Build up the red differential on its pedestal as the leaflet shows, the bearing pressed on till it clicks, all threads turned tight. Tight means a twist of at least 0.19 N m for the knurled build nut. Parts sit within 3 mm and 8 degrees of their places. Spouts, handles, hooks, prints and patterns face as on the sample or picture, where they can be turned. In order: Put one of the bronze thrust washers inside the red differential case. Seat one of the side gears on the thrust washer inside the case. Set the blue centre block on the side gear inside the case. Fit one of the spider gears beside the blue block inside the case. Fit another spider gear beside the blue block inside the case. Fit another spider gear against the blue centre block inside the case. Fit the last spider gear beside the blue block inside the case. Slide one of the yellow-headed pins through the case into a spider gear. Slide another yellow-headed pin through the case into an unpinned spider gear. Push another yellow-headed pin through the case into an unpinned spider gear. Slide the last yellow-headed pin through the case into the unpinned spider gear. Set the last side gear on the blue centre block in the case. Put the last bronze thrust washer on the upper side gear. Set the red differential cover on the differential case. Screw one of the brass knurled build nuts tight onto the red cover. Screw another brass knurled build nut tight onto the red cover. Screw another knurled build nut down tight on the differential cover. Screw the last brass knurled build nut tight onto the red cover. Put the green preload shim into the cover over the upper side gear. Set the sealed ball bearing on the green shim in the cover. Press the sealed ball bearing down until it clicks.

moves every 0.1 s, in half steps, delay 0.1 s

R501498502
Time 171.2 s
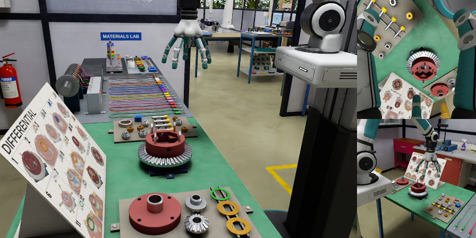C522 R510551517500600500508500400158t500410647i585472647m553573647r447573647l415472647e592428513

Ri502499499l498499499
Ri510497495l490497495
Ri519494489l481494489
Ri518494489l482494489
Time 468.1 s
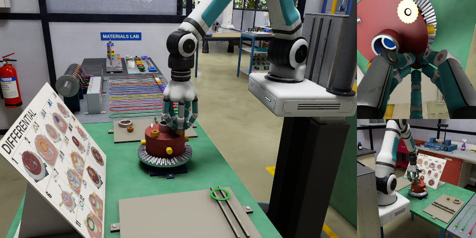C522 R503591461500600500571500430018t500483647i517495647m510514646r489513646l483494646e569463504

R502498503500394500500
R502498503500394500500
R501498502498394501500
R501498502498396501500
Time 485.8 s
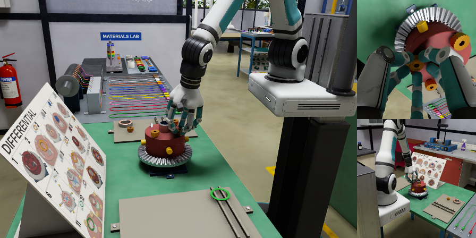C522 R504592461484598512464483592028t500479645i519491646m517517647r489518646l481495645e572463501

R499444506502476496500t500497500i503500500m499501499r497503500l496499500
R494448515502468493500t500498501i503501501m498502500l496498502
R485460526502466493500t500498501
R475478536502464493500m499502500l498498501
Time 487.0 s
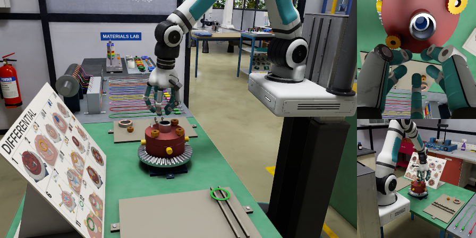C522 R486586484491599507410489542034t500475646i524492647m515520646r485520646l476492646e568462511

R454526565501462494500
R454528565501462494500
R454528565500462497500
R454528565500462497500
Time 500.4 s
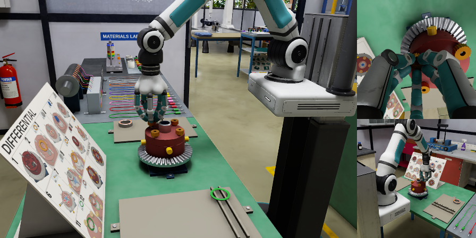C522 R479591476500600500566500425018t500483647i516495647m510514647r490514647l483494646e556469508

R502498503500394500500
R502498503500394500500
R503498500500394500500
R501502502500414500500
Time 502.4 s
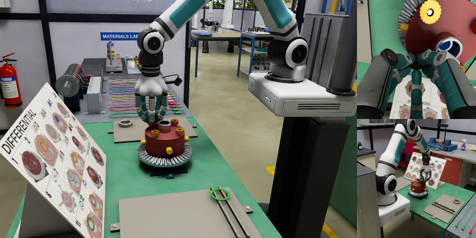C522 R479592476500600500443500418018t500483647i515495646m510514646r490514646l483495647e556470507

R502508503500610500500r498501501
R502508503500608500500
R502508503500608500500
R502508503501608502500i504500502
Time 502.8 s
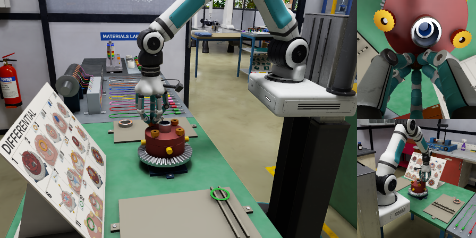C522 R479592476500600500402500481019t500482647i515494646m510514646r490514647l484495647e556470507

R502506503501608502500
R504508502500610500500i504501502
R502508503500610500500t500501500
R502506503500608500500i505500503
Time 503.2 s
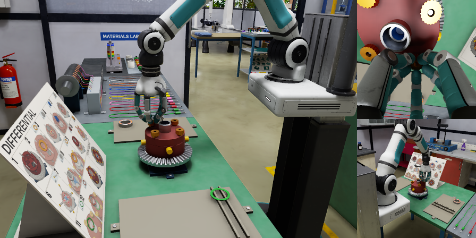C522 R479592476500600500417500556019t500482647i515495646m510514646r490514647l484495647e556470507

R502506503500608500500
R502508503500608500500i505500503
R502508503500608500500
R504508502500608500500i506500503r499501501
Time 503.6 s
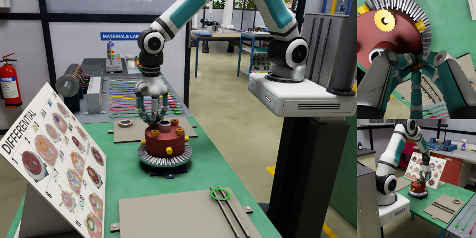C522 R479592476500600500479500598018t500483647i515495646m510514646r490514647l483495647e556470507

R504508502500610500500
R502508503500610500500m500499500l501500500
R502508503499608498500t500499500
R502508503499608498500i506499503
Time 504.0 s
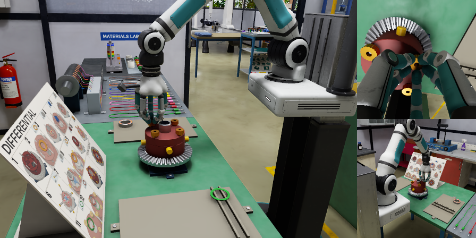C522 R479592476499600500554500584019t500483647i516496646m510515646r490514647l484495647e556470507

R502508503500582500500m500499500
R504508502502540499500i507498503
Rr499500500
hold
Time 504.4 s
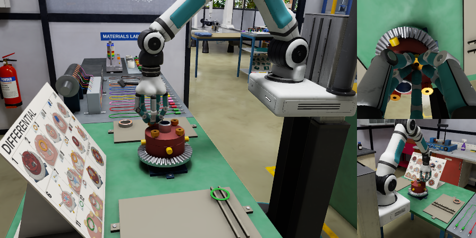C522 R479592476500600500586500551019t500482647i516495647m510514647r490514647l484495647e556470507

hold
R502502503
R502494503m499499500
R502490503498474501500i505498502
R502490503498434501500i497500499
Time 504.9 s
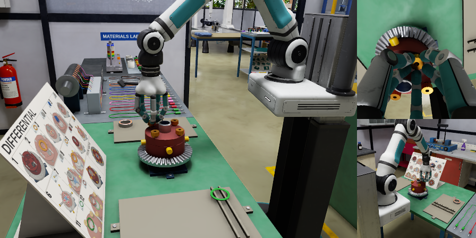C522 R479591476500600500585500553019t500482647i521494649m510514647r489514647l484495647e556470507

R504494502500406500500i495501498r501500500
R501498502500396500500l499500500
R501500502500394500500i497501498m500501500
R502498503500394500500
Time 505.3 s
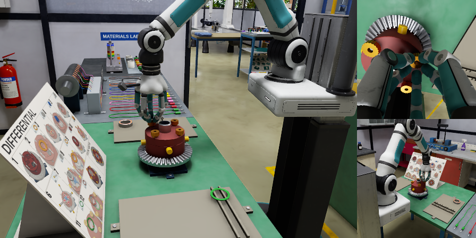C522 R479591476500600500533500595018t500482647i518494647m510513647r490514647l484495647e557469508

R502498503500394500500
R501498502500394500500
R501500502500394500500
R501498502500394500500
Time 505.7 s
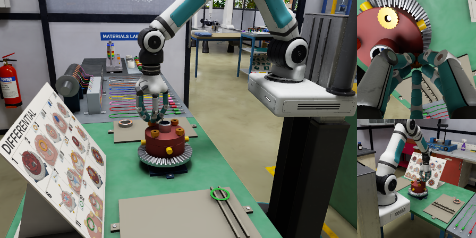C522 R479591476500600500457500590019t500482647i516495646m510514647r490514647l483495647e557469508

R502498503499394498500
R502498503499394498500
R501500502500394500500
R501500502500394500500
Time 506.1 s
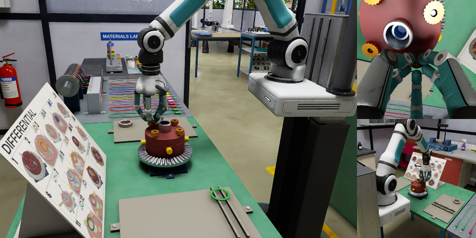C522 R479591477500600500406500534019t500482647i516495646m510514647r490514647l483495647e557469508

R503498500500394500500
R502498503500394500500
R502498503500394500500
R501498502500394500500
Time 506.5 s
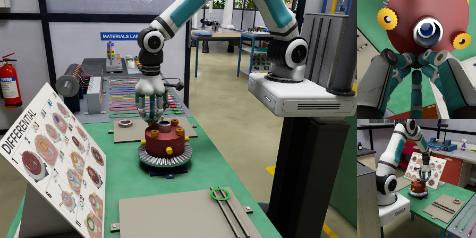C522 R479591477500600500409500458019t500482647i516495646m510514647r490514647l483495647e557469508

R501498502500394500500
R501498502500394500500
R502498503500394500500
R501498502500394500500
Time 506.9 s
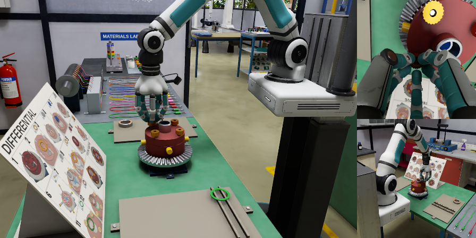C522 R479591477500600500465500406019t500482647i516495646m510514647r490514647l483495647e557469508

R503498500500396500500
R503500500500396500500
R502498503500394500500
R502498503499394498500
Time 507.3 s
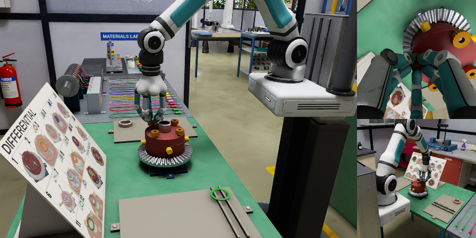C522 R479591476500600500540500408019t500482647i516495646m510514647r490514647l483495647e557469508

R502498503499394498500
R501500502498394501500
R501498502498394501500
R501498502500394500500
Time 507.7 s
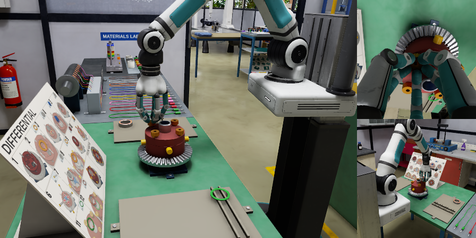C522 R479591476500600500593500463019t500482647i516495646m510514647r490514647l483495647e556469508

R502498503500396500500
R502504503500428500500
R501510502498474501500
R501510502500530500500
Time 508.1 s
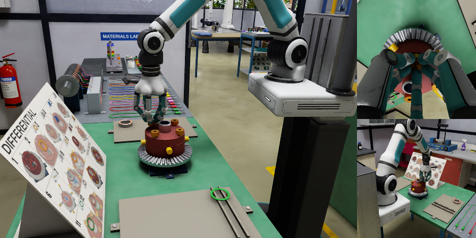C522 R479592477500600500597500522019t500482647i516495646m510514647r490514647l484495647e556469508

R502506503500576500500
R501506502500600500500r499499500l500499500
R501506502500608500500m500499500
R502506503500610500500i500500501
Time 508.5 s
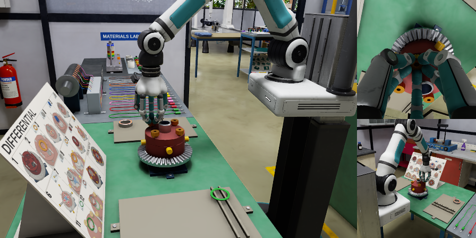C522 R479592476500600500595500469019t500483646i516495646m510514647r491514647l484495646e556470507

R502506503500608500500
R502506503500608500500l500499501
R501506502500608500500
R501506502500608500500i500499500
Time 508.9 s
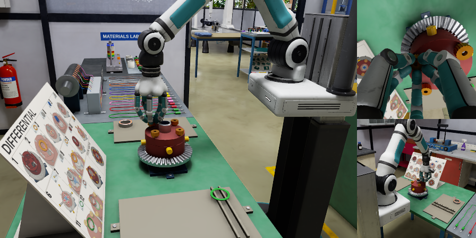C522 R479592476500600500546500411019t500483646i516495647m510514647r490514647l484495646e556470507

R502506503500608500500t500501500
R502506503500610500500r499499500
R502506503500610500500l499498500
R502506503499608498500
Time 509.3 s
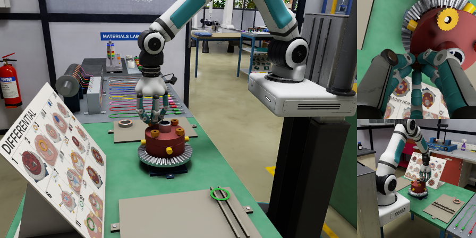C522 R479592476500600500470500404018t500483647i516494647m510514647r490514647l484495647e556470507

R504506502499608498500r499499500l499498501
R502506503500608500500i500501500
R502506503500608500500
R504506502500608500500r499500500
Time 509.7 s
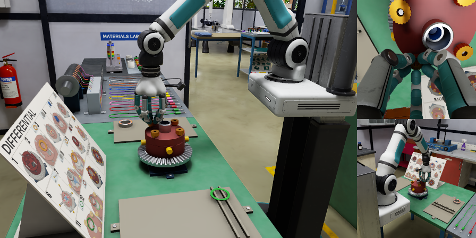C522 R479592476500600500412500452018t500483647i516494647m510513647r489513647l484494647e556470507

R504506502500608500500
R504506502500608500500
R502506503500610500500
R502506503499610498500m500501500r501500500
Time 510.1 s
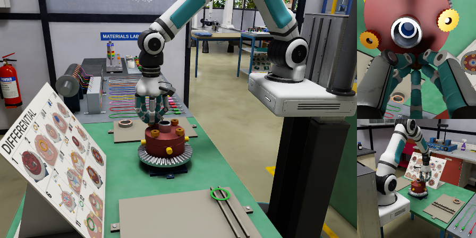C522 R479592476500600500404500527018t500483647i516495646m510514647r489514647l484494647e556470507

R504506502499608498500l500499500
R504506502500608500500i501501501
R504506502500608500500
R504506502500608500500m501500500
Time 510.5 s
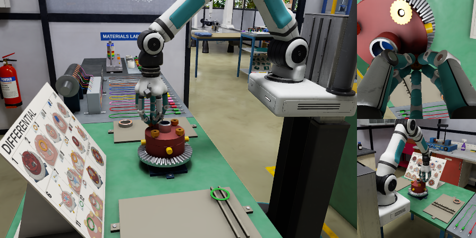C522 R479592476500600500451500587019t500483647i516495647m510514646r489514647l484495646e556470507

R502506503500608500500t500500501
R502506503500608500500i501500500
R504506502500608500500t500499500
R504506502500610500500i501499500m500499501l500499501
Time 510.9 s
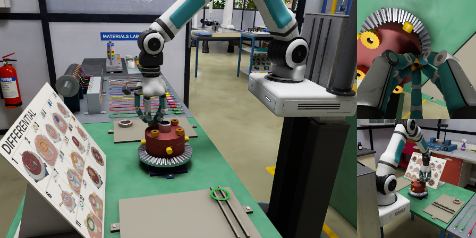C522 R479592476500600500526500597019t500483647i516495647m510515646r490514647l484495646e556470507

R502506503500610500500
R501506502500602500500i500499501m500499501
R501506502500564500500
R501506502500526500500
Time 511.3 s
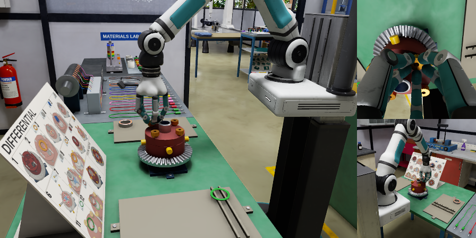C522 R479592476500600500584500555019t500483647i516495647m510514647r490514647l484495647e556470507

hold
Rl500498500
R502504503m500499499
R502498503
R501490502500494500500r501499500
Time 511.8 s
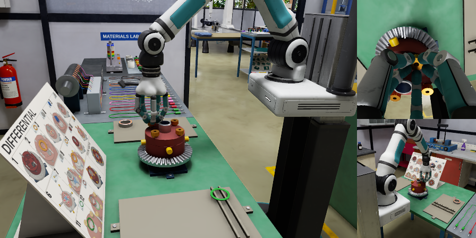C522 R479592477500600500586500551019t500483647i516494647m510514647r490514647l484495647e556470507

R501490502500458500500
R504492502500418500500i500500499r500499500
R504496502500398500500r499500500l500501500
R501498502500396500500
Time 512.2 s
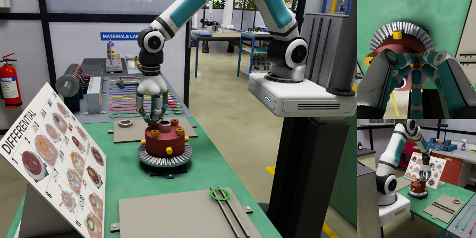C522 R479591476500600500560500580018t500482647i516494647m510513646r490513647l484493647e557469508

R501500502500396500500m500501500r500501500
R502498503500394500500
R502498503500394500500
R501498502500394500500
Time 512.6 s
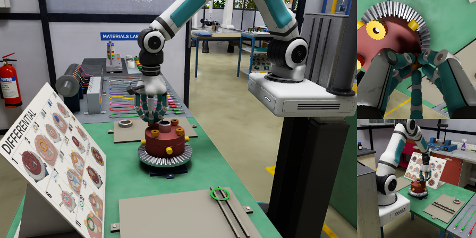C522 R479591476500600500487500599019t500482647i516494646m510514646r490514647l484494647e557469508

R501500502500394500500
R501498502500394500500
R502498503499394498500
R502498503499394498500
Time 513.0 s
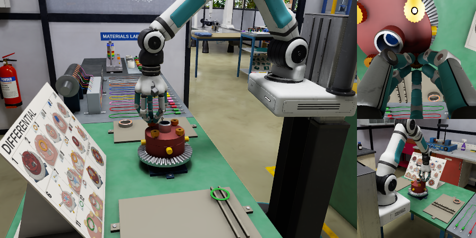C522 R479591476500600500421500561019t500482647i516494646m510514646r490514647l484494647e557469508

R501500502500394500500
R501498502500394500500
R501498502500394500500
R502498503500394500500
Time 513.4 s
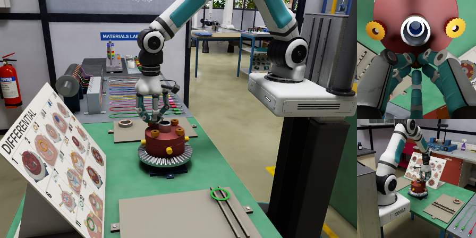C522 R479591476500600500401500488019t500482647i516494646m510514646r490514647l484494647e556469508

R502498503500394500500
R501498502500394500500
R501498502500394500500
R503498500500394500500
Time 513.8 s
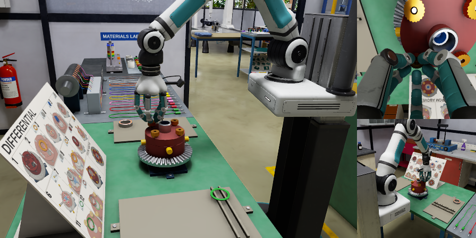C522 R479591477500600500438500422019t500482647i516494646m510514646r490514647l484494647e556469508

R503498500500394500500
R502498503500394500500
R502500503500394500500
R501500502500396500500
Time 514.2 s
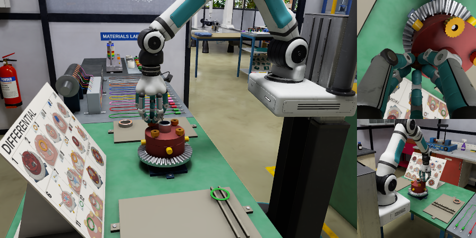C522 R479591477500600500511500401019t500482647i516494646m510514646r490514647l484494647e557469508

R501498502500396500500
R501498502499394498500
R502498503499394498500
R502498503498394501500
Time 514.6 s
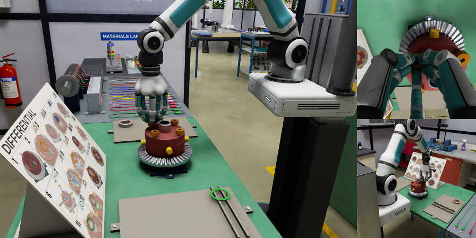C522 R479591476501600500577500436019t500482647i516494646m510514646r490514647l484494647e556469508

R502498503498394501500
R501498502500394500500
R501500502500406500500
R501506502500446500500
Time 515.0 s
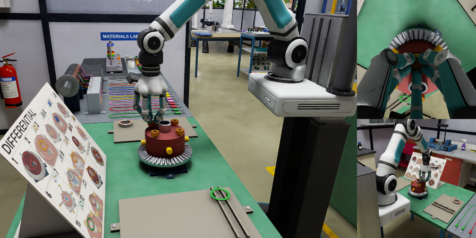C522 R479591476500600500600500508019t500482647i516494646m510514646r490514647l484494647e556469508

R502510503500496500500
R502508503500550500500
R502506503500588500500
R502506503500604500500t500501500
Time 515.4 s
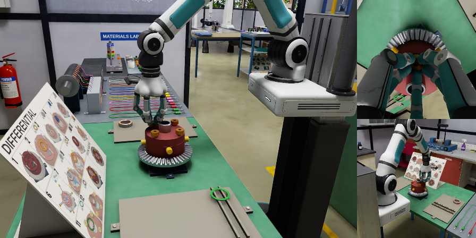C522 R479592476500600500600500499019t500482647i516494646m510514646r490514646l484495647e556470507

R502506503500608500500i500501501m500500501
R504506502500608500500r499500501
R504506502500608500500
R504506502500608500500m499500500
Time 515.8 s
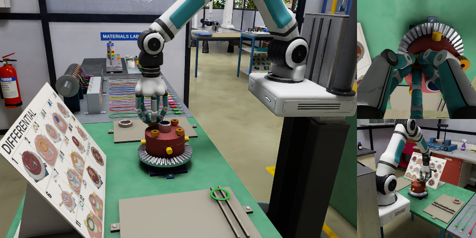C522 R479592476500600500571500430018t500483647i516494647m511514647r490514646l484495647e556470507

R504506502500610500500
R502506503500610500500
R501506502500608500500r498500500
R501506502500608500500l499500500
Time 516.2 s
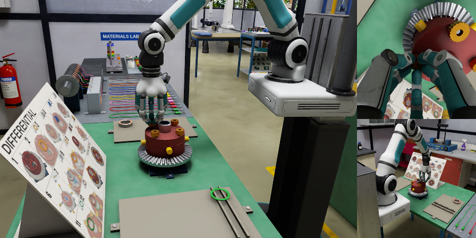C522 R479592477499600500501500400018t500483647i516495647m510514647r490514647l484495647e556470507

R504506502499608498500
R502506503499608498500
R501506502500608500500r499500501
R501506502500608500500i501501500
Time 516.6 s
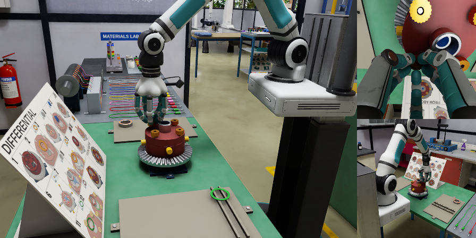C522 R479592476500600500431500428018t500483647i516495647m510514647r490514646l483494646e556470507

R502506503500608500500
R502506503500610500500l500501500
R502506503500610500500
R502506503500608500500
